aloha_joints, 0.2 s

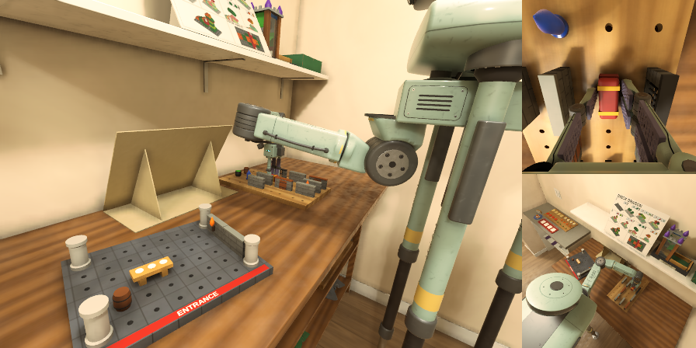R joints -14 100 92 98 80 86 -74, 651 -305 40, 0 0 -100, -17 -99 0, 36. Torso joints 619. Base. Camera 254 662 355, 41 -87 -28, -90 -44 6
[-0.241, 1.752, 1.605, 1.716, 1.398, 1.506, -1.298, 0.30, 0.619, 0.000, 0.000, 0.000]

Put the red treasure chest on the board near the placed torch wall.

[-0.240, 1.752, 1.605, 1.716, 1.398, 1.507, -1.298, 0.00, 0.619, 0.000, 0.000, 0.000]
